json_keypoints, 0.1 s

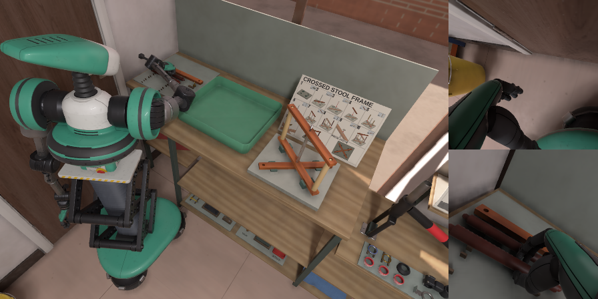R 700 -122 878, 21 0 -98, 84 -51 18, 19, tips 15 30 124, 23 63 125, 6 64 124, -10 40 66, -21 39 59. L -5 334 321, 5 -47 -88, 40 -80 45, 96, tips 15 12 123, 21 -106 124, 4 -106 125, -13 -107 122, -28 -104 102. Base. Camera -694 -503 1829, 66 0 -75, 6 -100 6
{"right": {"points": [675.1, -122.7, 995.1, 683.9, -112.6, 874.3, 716.6, -132.2, 881.3], "thumb": [15.3, 29.7, 124.2], "index": [23.5, 63.4, 125.1], "middle": [6.4, 63.6, 124.3], "ring": [-9.8, 40.4, 65.7], "little": [-21.5, 39.3, 59.1]}, "left": {"points": [-11.2, 390.0, 426.7, 18.3, 287.4, 346.8, -28.2, 380.1, 294.9], "thumb": [15.1, 12.0, 123.1], "index": [21.1, -105.7, 124.2], "middle": [4.0, -106.2, 125.3], "ring": [-12.5, -106.9, 121.5], "little": [-28.1, -104.4, 102.2]}, "base": [0.0, 0.0, 0.000]}

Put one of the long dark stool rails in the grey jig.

{"right": {"points": [676.0, -123.4, 996.1, 691.5, -117.4, 876.8, 709.5, -128.2, 880.5], "thumb": [17.3, 53.1, 115.4], "index": [22.5, 52.9, 121.4], "middle": [5.3, 54.5, 120.8], "ring": [-9.8, 40.4, 63.2], "little": [-20.9, 39.3, 56.5]}, "left": {"points": [-11.0, 390.0, 426.9, 18.4, 287.5, 347.0, -28.1, 380.2, 295.1]}}
